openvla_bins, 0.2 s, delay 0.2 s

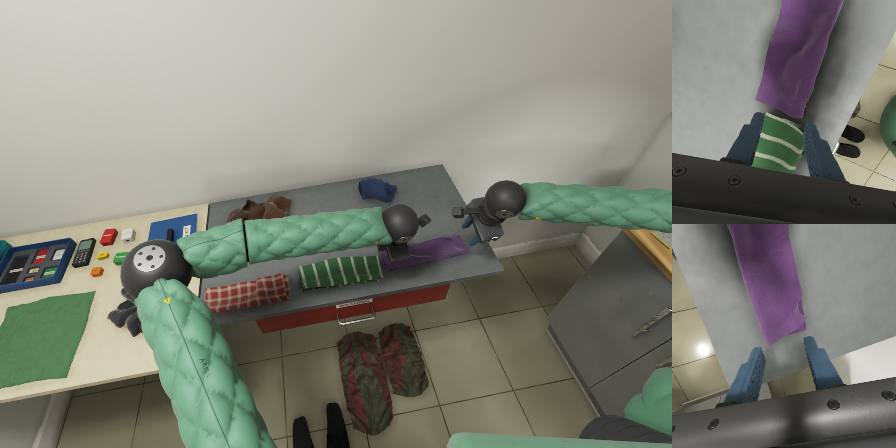R 387 28 990, -4 41 91, -21 -90 40, 45. L 154 78 972, 5 38 92, 24 89 -38, 45. Base. Camera 1645, -7 -65 -75

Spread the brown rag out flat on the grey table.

112 123 124 124 119 136 104 105 124 127 135 121 107 103 128 128 128
